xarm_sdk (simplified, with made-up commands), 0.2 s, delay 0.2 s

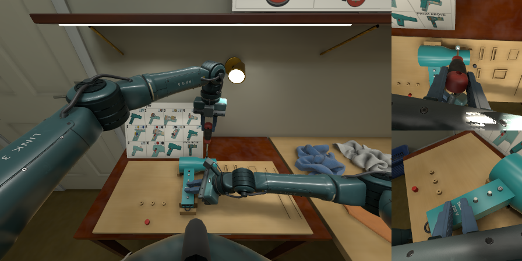R 373 25 815, 21 79 -57, 97 -26 0, 14. L 535 -49 976, 0 0 -100, -19 -98 0, 31. Base. Head 0 38. Camera 115 0 1289, 79 0 -61, 0 -100 0
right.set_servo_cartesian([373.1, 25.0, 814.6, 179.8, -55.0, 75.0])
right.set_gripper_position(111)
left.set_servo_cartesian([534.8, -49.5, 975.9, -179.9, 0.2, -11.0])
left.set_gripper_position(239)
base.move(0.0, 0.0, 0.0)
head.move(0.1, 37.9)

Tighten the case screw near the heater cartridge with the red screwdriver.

right.set_servo_cartesian([373.3, 25.0, 813.8, 179.9, -54.8, 75.0])
left.set_servo_cartesian([532.8, -51.8, 976.1, -179.5, 0.1, 43.0])
left.set_gripper_position(0)
